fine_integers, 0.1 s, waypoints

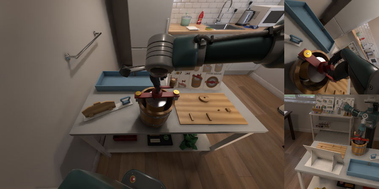R 458 71 250, 10 -23 -97, 92 40 0, 14, tips 14 30 124, 22 57 125, 4 61 125, -10 43 56, -22 41 51. Base. Camera 127 25 544, 64 23 -73, 34 -94 0
45776,7067,24986,16021,24515,-2029,1357,1400,3037,12373,2232,5701,12469,428,6085,12452,-1033,4275,5563,-2176,4133,5081,0,0,0

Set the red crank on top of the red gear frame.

45787,7052,24247,16016,24531,-2134,0,1828,6334,10875,1997,4004,11744,495,4474,11644,-1049,4305,5517,-2097,4057,5172,-1,0,2
